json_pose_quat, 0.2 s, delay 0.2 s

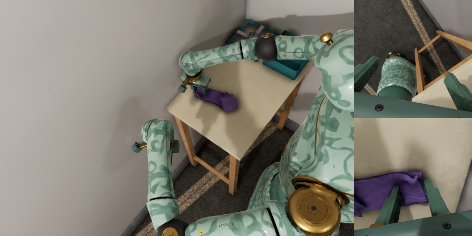R 566 -161 15, -10 0 -100, 99 7 -10, 38. L 492 199 181, 0 0 -100, 41 -91 0, 110. Base. Camera 178 423 1161, 33 -33 -89, -87 -47 -15
{"right": {"position": [0.566, -0.161, 0.015], "rotation": [0.035, -0.680, -0.732, 0.035], "gripper": 0.038}, "left": {"position": [0.492, 0.199, 0.181], "rotation": [0.002, 0.978, 0.208, 0.001], "gripper": 0.110}, "base": [0.000, 0.000, 0.000]}

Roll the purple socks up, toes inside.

{"right": {"position": [0.554, -0.162, 0.012], "gripper": 0.016}, "left": {"position": [0.491, 0.199, 0.181]}}
